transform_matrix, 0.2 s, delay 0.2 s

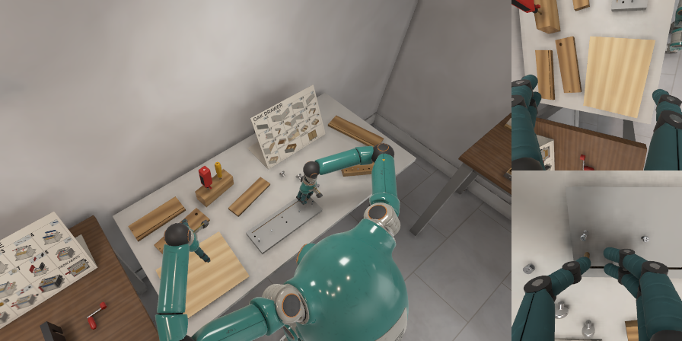R 420 -243 49, 1 -2 -100, -4 100 -2, 16, tips 0 -16 144, 12 16 147, -12 17 147. L 418 332 336, 28 -23 -93, -96 -2 -28, 126, tips 0 80 143, 12 -79 144, -12 -79 144. Base. Camera -112 448 1403, 48 -36 -80, -61 -79 -2
right matrix: -0.999 -0.042 0.007 0.420 -0.043 0.999 -0.019 -0.243 -0.006 -0.019 -1.000 0.049; gripper: 0.016; thumb: 0.000 -0.016 0.144; index: 0.012 0.016 0.147; middle: -0.012 0.017 0.147
left matrix: -0.048 -0.960 0.277 0.418 -0.973 -0.017 -0.229 0.332 0.225 -0.281 -0.933 0.336; gripper: 0.126; thumb: 0.000 0.080 0.143; index: 0.012 -0.079 0.144; middle: -0.012 -0.079 0.144
base: 0.000 0.000 0.000

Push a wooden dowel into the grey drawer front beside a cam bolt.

right matrix: -0.999 -0.045 -0.001 0.420 -0.045 0.999 -0.001 -0.246 0.001 -0.001 -1.000 0.062; gripper: 0.021; thumb: 0.000 -0.022 0.148; index: 0.012 0.017 0.147; middle: -0.012 0.016 0.147
left matrix: -0.048 -0.960 0.277 0.420 -0.973 -0.017 -0.229 0.331 0.224 -0.281 -0.933 0.336
